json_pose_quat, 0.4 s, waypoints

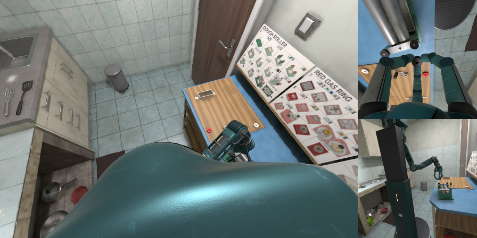R 173 -377 160, 0 0 -100, 62 78 0, 18, tips 0 -18 152, 15 9 152, -15 9 151. Base. Camera 91 -22 892, 45 -16 -88, -34 -94 0
{"arm": {"position": [0.173, -0.377, 0.160], "rotation": [0.001, 0.331, 0.944, 0.002], "gripper": 0.018, "thumb": [0.000, -0.018, 0.152], "index": [0.015, 0.009, 0.152], "middle": [-0.015, 0.009, 0.151]}, "base": [0.000, 0.000, 0.000]}

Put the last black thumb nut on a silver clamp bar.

{"arm": {"position": [0.031, -0.399, 0.154], "rotation": [0.000, 0.268, 0.964, 0.000], "gripper": 0.003, "thumb": [0.000, -0.005, 0.146], "index": [0.003, -0.003, 0.144], "middle": [-0.003, -0.002, 0.144]}}
